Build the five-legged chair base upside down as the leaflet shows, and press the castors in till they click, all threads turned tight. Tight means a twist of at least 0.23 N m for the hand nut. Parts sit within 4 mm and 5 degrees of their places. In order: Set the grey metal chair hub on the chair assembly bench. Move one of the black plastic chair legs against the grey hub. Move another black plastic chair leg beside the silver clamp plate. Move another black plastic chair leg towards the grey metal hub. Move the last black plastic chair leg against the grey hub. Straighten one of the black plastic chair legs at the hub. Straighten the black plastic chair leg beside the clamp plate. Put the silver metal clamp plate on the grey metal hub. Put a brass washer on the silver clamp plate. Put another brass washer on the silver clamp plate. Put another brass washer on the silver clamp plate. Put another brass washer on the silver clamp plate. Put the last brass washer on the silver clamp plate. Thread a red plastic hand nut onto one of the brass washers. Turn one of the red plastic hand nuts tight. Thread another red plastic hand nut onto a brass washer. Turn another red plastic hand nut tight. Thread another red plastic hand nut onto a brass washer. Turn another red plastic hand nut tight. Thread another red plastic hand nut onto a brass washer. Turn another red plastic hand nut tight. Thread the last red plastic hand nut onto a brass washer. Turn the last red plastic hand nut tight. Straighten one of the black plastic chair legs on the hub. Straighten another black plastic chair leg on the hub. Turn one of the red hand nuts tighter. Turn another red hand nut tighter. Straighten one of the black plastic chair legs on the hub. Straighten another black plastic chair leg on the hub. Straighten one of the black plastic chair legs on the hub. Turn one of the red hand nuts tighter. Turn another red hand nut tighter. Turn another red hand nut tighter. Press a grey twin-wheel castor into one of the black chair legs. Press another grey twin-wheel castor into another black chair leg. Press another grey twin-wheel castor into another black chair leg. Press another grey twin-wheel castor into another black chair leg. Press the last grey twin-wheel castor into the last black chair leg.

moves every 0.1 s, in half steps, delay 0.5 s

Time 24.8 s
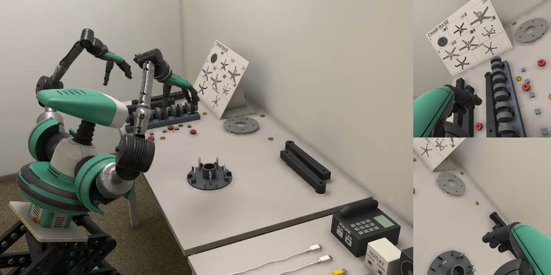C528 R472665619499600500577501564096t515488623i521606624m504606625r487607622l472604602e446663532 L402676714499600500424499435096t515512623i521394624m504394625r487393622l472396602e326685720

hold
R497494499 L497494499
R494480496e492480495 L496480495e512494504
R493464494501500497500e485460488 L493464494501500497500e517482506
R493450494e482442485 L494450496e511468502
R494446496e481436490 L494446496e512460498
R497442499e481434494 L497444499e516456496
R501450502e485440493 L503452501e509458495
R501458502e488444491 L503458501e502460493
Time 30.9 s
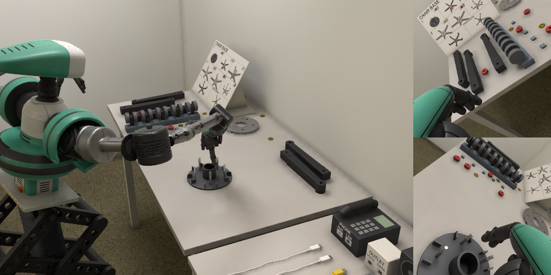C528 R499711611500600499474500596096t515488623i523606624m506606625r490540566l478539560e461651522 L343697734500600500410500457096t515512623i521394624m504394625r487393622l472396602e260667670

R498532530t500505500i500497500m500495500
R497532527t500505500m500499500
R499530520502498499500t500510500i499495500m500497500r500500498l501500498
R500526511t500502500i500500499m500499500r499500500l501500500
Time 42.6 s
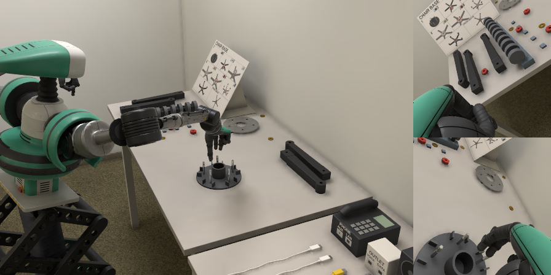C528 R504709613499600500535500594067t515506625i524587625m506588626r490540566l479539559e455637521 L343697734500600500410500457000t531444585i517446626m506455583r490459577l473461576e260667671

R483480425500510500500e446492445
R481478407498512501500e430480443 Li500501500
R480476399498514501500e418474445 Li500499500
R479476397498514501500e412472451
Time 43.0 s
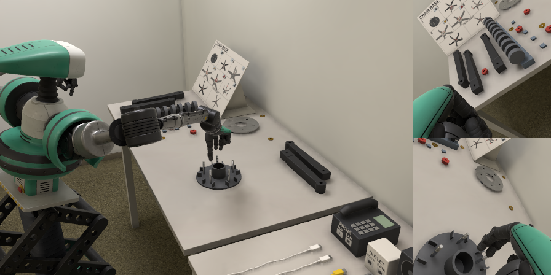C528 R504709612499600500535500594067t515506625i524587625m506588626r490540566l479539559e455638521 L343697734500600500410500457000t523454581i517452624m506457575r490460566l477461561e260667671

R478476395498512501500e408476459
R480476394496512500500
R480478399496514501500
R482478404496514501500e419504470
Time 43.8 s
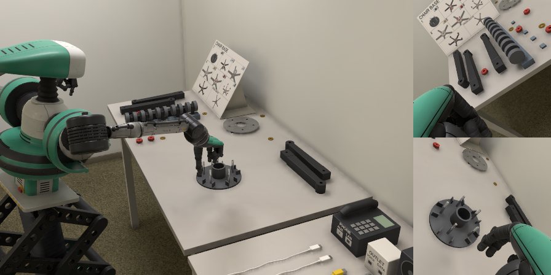C528 R495701574501600500551499586067t515506625i524587625m506588626r490540566l479539559e425632501 L343697734500600500410500457000t521456580i517452624m506457574r490460566l477461560e261667671

hold
hold
hold
hold
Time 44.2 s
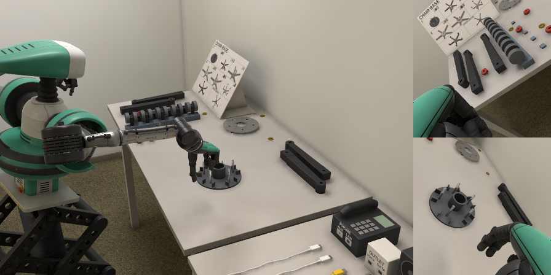C528 R492697560500600500556499583067t515506625i524587625m506588626r490540566l479539559e411635495 L343697734500600500410500457000t521456580i517452624m506457574r490460566l477461560e261667671

R500500500
R502502499
hold
hold
hold
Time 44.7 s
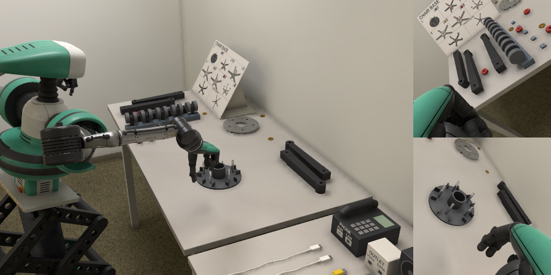C528 R492697559500600500557500582067t515506625i524587625m506588626r490540566l479539559e410635495 L343697734500600500410500457000t521456580i517452624m506457574r490460566l477461560e261667671

B502500499
B507500494
B514499487
B522499481
B529499476
B534498470
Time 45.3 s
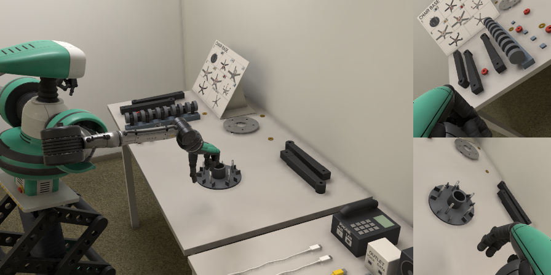C528 R492697559500600500557500582067t515506625i524587625m506588626r490540566l479539559e411635495 L343697734500600500410500457000t521456580i517452624m506457574r490460566l477461560e261667671

B539497465
B542497463
B545497461
B545497460
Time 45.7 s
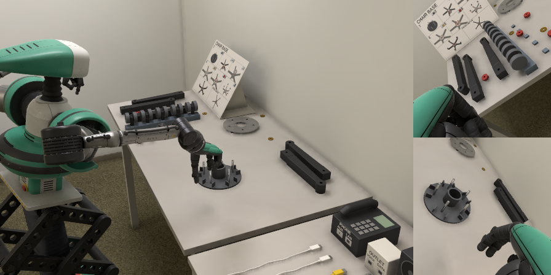C528 R495697557500600500560500580067t515506625i524587625m506588626r490540566l479539559e412635497 L352697737501600500408501460000t521456580i517452624m506457574r490460566l477461560e268667677

B545498461
B542498463
B539498466
B534498470
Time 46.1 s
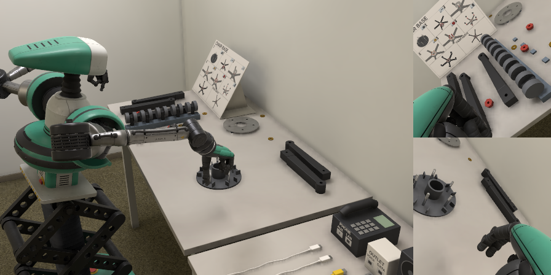C528 R505697553500600500567500574067t515506625i524587625m506588626r490540566l479539559e415635500 L379697746500600500405500469000t521456580i517452624m506457574r490460566l477461560e289667694

B529498475
B522499481
B514499488
hold
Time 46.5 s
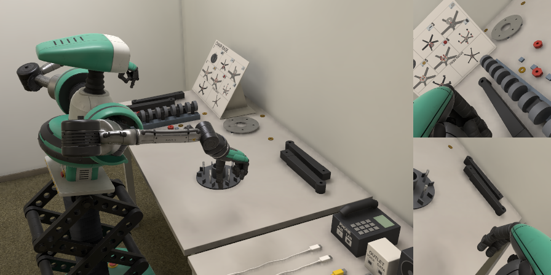C528 R515697547500600500575500566067t515506625i524587625m506588626r490540566l479539559e420635505 L412697753500600500402500480000t521456580i517452624m506457574r490460566l477461560e317667711

hold
hold
hold
hold
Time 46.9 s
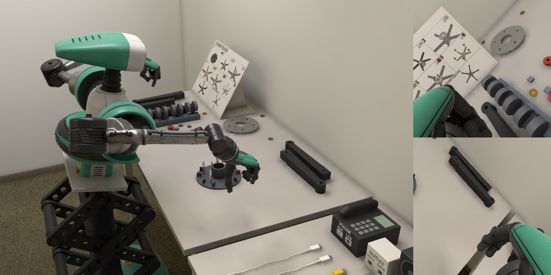C528 R521698542500600500579500561067t515506625i524587625m506588626r490540566l479539559e423635507 L433697755500600500401500487000t521456580i517452624m506457574r490460566l477461560e336667720

hold
hold
hold
L504472499
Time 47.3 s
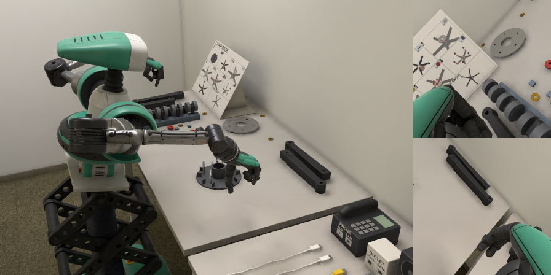C528 R521697541500600500580500560067t515506625i524587625m506588626r490540566l479539559e424635507 L437697755500600500401500488000t521456580i517452624m506457574r490460566l477461560e338667721

L510444498
L516418496501498497500
L523406492500496496500
L544410480503492490500
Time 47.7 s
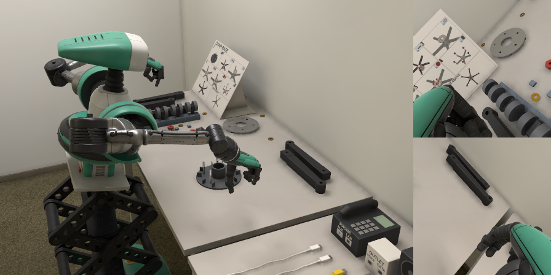C528 R522697541500600500580500560067t515506625i524587625m506588626r490540566l479539559e424635507 L437697755500600500401500488000t521456580i517452624m506457574r490460566l477461560e338667721

L566430465507488485500
L583460454509484479500e534500530
L592484449511482477500
L597498451511482479500
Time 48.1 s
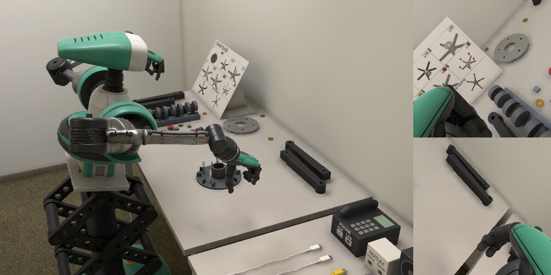C528 R522697541500600500580500560067t515506625i524587625m506588626r490540566l479539559e424635507 L439687755501600500401501488000t521456580i517452624m506457574r490460566l477461560e341666724

L602500458511482479500
L608502469510484481500
L609502479509488484500
L611504493509490488500
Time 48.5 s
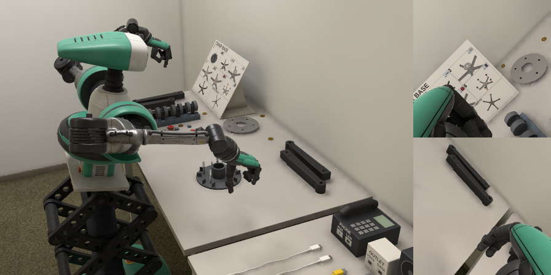C528 R522697541500600500580500560067t515506625i524587625m506588626r490540566l479539559e424635507 L451673749510599505403511479000t521456580i517452624m506457574r490460566l477461560e348665731

L611502502507490491500
L611504506507490491500e617514523
L611504506507490491500
L609502507507492491500
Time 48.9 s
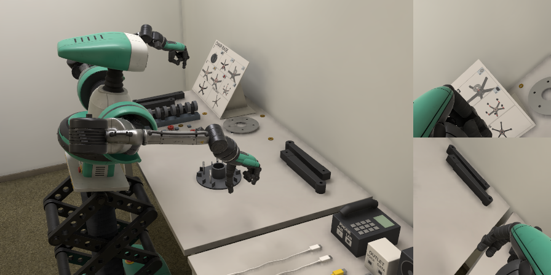C528 R522697541500600500580500560067t515506625i524587625m506588626r490540566l479539559e424636507 L470672741522596514408525470000t521456580i517452624m506457574r490460566l477461560e362664740

L609504507507492491500
L610504509508490493500
L610504509508490493500
L609502507509490490500e596502471
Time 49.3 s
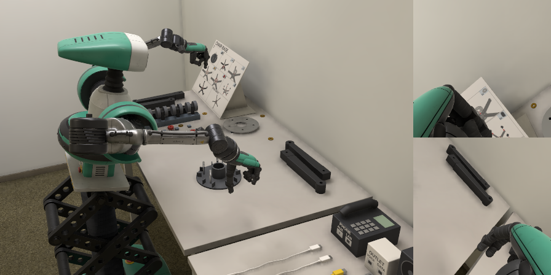C528 R522697541500600500580500560067t515506625i524587625m506588626r490540566l479539559e424636507 L496672740529593521414535464000t521456580i517452624m506457574r490460566l477461560e386667747

L609506507509492490500e589500465
L607516507510492492500e585502460
L599536508508492493500e578510458
L575564507509494495500e552524468
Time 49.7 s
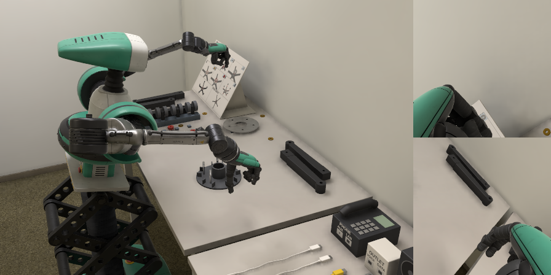C528 R522697541500600500580500560067t515506625i524587625m506588626r490540566l479539559e424636507 L517672741532591526418541461000t521456580i517452624m506457574r490460566l477461560e409670746

L546590504507496495500e527536481
L523608504e507544491
L510612505501498497500e499542496
L507612502501498497500
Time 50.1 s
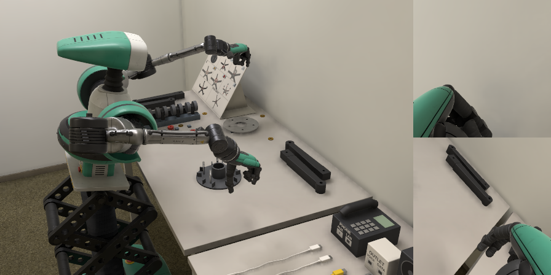C528 R522697541500600500580500560067t515506625i524587625m506588626r490540566l479539559e424635507 L543673743536587533423548457000t521456580i517452624m506457574r490460566l477461560e429670739

L506614500
L506608500
L504602499502500499500
L502582499
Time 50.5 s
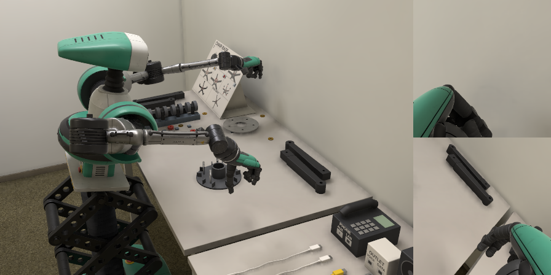C528 R522698541500600500580500560067t515506625i524587625m506588626r490540566l479539559e424635507 L555690743537585538426552457000t521456580i517452624m506457574r490460566l477461560e437676734

L502558499e507518489
L502530499
hold
hold
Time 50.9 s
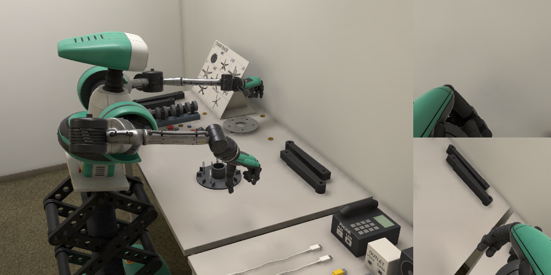C528 R522697541500600500580500560067t515506625i524587625m506588626r490540566l479539559e424636507 L557710743538584538427552456000t521456580i517452624m506457574r490460566l477461560e437686732

hold
hold
hold
L500498500
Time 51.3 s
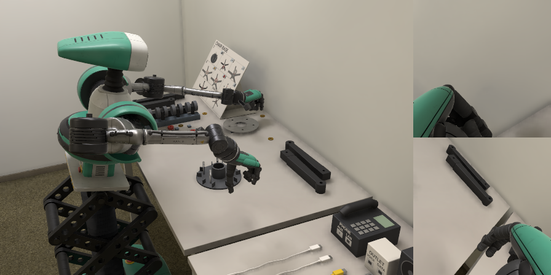C528 R522697541500600500580500560067t515506625i524587625m506588626r490540566l479539559e424635507 L557726743538584539427553456000t521456580i517452624m506457574r490460566l477461560e437691730

hold
L500498500
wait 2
L504508516
L505518530
L506524538
L507524538
L507522536
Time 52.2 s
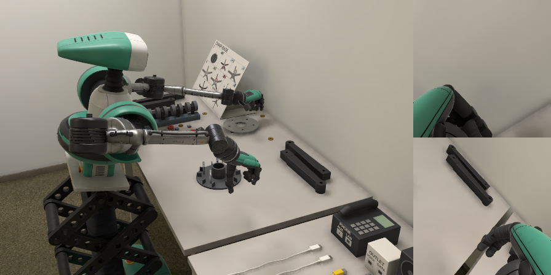C528 R522697541500600500580500560067t515506625i524587625m506588626r490540566l479539559e424635507 L557726743538584539427553456000t521456580i517452624m506457574r490460566l477461560e437691730

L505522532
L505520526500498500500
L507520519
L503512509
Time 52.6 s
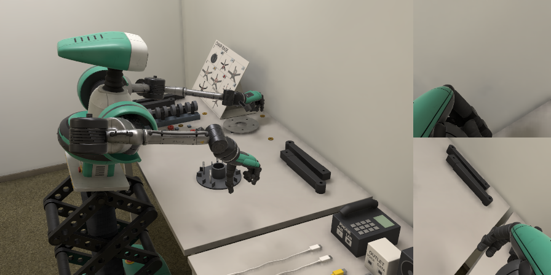C528 R522697541500600500580500560067t515506625i524587625m506588626r490540566l479539559e424635507 L559730750538584539427553456000t521456580i517452624m506457574r490460566l477461560e438691729

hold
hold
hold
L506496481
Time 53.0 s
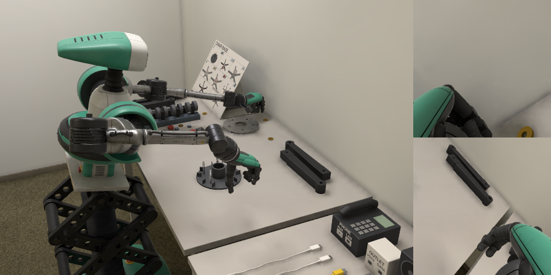C528 R522697541500600500580500560067t515506625i524587625m506588626r490540566l479539559e424635507 L560735756537584539428553456000t521456580i517452624m506457574r490460566l477461560e440693727

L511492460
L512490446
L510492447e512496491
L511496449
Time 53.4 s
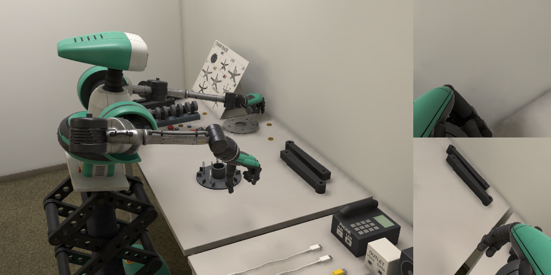C528 R522697541500600500580500560067t515506625i524587625m506588626r490540566l479539559e424635507 L561736757537584539428553456000t521456580i517452624m506457574r490460566l477461560e441693726

L512498453
L510500458
L508502459
L508504463
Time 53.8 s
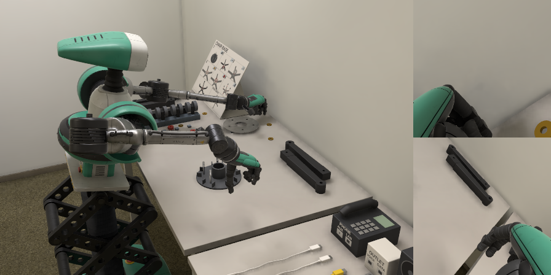C528 R522697541500600500580500560067t515506625i524587625m506588626r490540566l479539559e424635507 L562734748537584539428553456000t521456580i517452624m506457574r490460566l477461560e442694725

L507504468
L504504482
L502502493
hold
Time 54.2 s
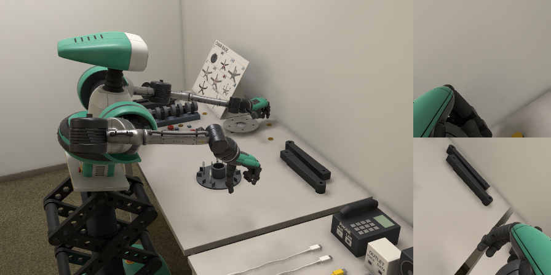C528 R522697541500600500580500560067t515506625i524587625m506588626r490540566l479539559e424635507 L565734739537584539428553456000t521456580i517452624m506457574r490460566l477461560e445694722

hold
L499506498
L500512496
L500516496
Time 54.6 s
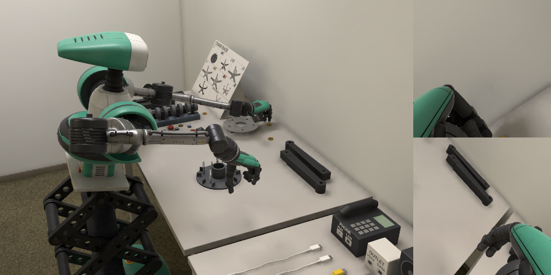C528 R522697541500600500580500560067t515506625i524587625m506588626r490540566l479539559e424635507 L566735733537584539428553456000t521456580i517452624m506457574r490460566l477461560e446695719

L499512498
L498510501
L498508501
Li499497501
hold
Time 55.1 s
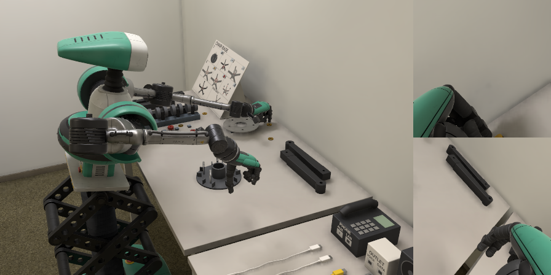C528 R522697541500600500580500560067t515506625i524587625m506588626r490540566l479539559e424635507 L566737733537584539428553456000t521456580i517452624m506457574r490460566l477461560e447695718

hold
Li500499501
L500502500
L497502491i500503499
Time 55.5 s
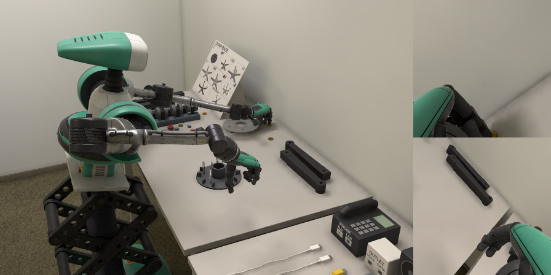C528 R522697541500600500580500560067t515506625i524587625m506588626r490540566l479539559e424635507 L566739732538584539428553456000t521456580i517452624m506457574r490460566l477461560e447696718

L494500479i501506498
L493502475i501506498
L492502473
L492504473e499498503
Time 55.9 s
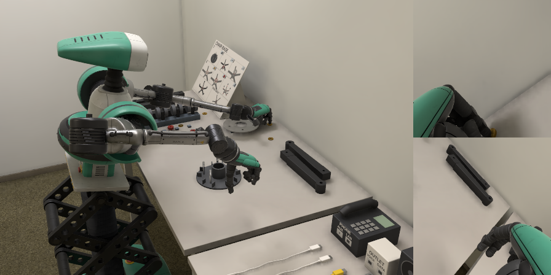C528 R522697541500600500580500560067t515506625i524587625m506588626r490540566l479539559e424635507 L566739732538584539428553456000t521456580i517448626m506457574r490460566l477461560e447696718

L492504473
L492504473i500501500
L492504473
L494502472
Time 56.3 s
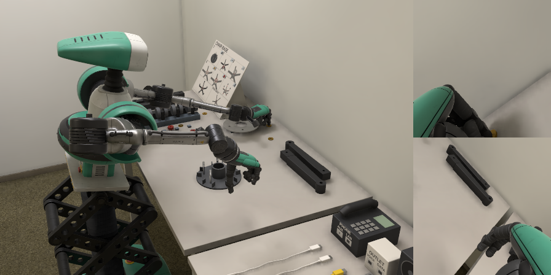C528 R522697541500600500580500560067t515506625i524587625m506588626r490540566l479539559e424635507 L565739730538584539428553456000t521456580i517452624m506457574r490460566l477461560e446697718

L495496474
L495488481
L497476491i500502499
L496464495i500499500
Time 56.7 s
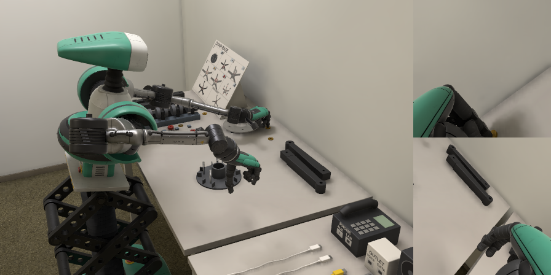C528 R522697541500600500580500560067t515506625i524587625m506588626r490540566l479539559e424635507 L563739724538584539428553456000t521456580i517453624m506457574r490460566l477461560e446697718

L492458496
L490458495i500499501
L488460496i500501500
L492474496i500501500
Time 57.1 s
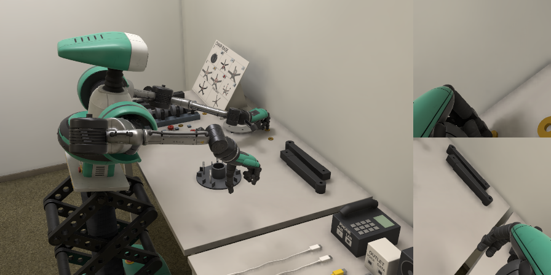C528 R522698541500600500580500560067t515506625i524587625m506588626r490540566l479539559e424636507 L562738719537584539428553456000t521456580i517454624m506457574r490460566l477461560e446698718

L497490499i500499500
hold
hold
hold
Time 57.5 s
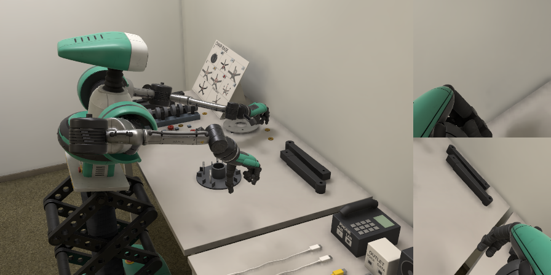C528 R522697541500600500580500560067t515506625i524587625m506588626r490540566l479539559e424635507 L560730718537584539428553456000t521456580i517453624m506457574r490460566l477461560e445696720

Li500498501
B496499500
B484498500
Li499499500 B470496500
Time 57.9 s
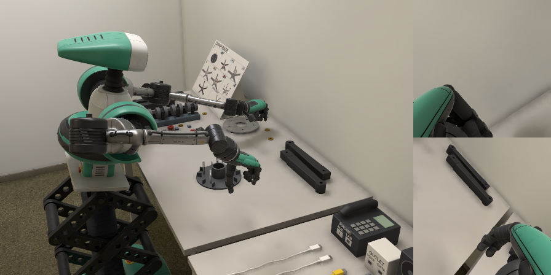C528 R522697541500600500580500560067t515506625i524587625m506588626r490540566l479539559e424635507 L559727717537584539428553456000t521456580i518454624m506457574r490460566l477461560e444695721

B465495500
B471495500
B485497500
hold
hold
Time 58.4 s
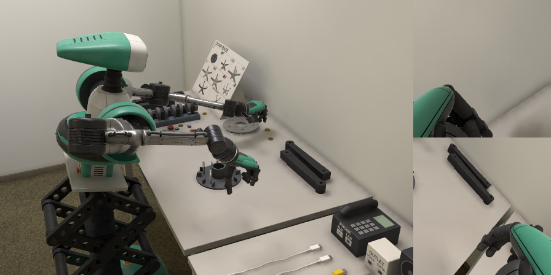C528 R521698540499600499580501560067t515506625i524587625m506588626r490540566l479539559e421635506 L558728717537584539427552455000t521456580i518452625m506457574r490460566l477461560e442695720

hold
hold
hold
hold
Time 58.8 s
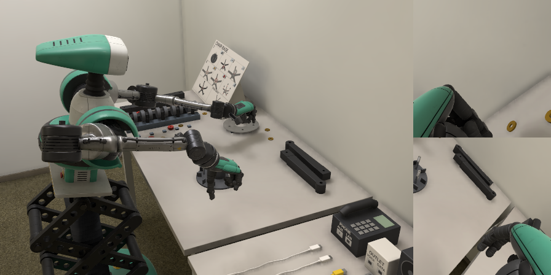C528 R508697533501600500580499560067t515506625i524587625m506588626r490540566l479539559e411635500 L546725709538584539428553456000t521456580i518454624m506457574r490460566l477461560e432695714

hold
hold
hold
hold
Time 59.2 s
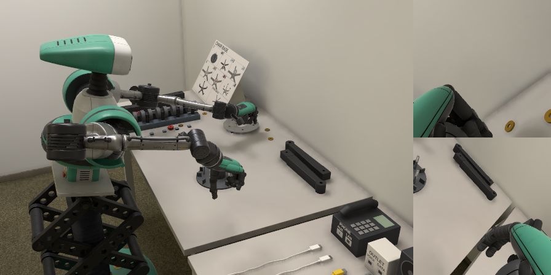C528 R510697534500600500580500560067t515506625i524587625m506588626r490540566l479539559e412635500 L547727710537584539428553456000t521456580i518454624m506457574r490460566l477461560e432695714

L484494514491504510500
L467490533482508520500
L449484553472510527500
L437482560466514536500
